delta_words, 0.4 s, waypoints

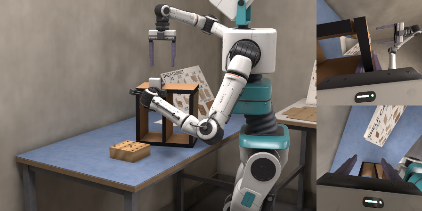R 20 280 2308, 0 100 0, 97 0 -23, 94. L 17 357 2079, 21 0 98, 0 -100 0, 18. Base. Camera 605, 0 21 98, 100 0 0

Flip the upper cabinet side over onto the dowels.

R left 30 down 10 near 80 tipaway 0 close 61 L left 2 up 2 near 10 cw 1 tipright 1 open 32 B500500500
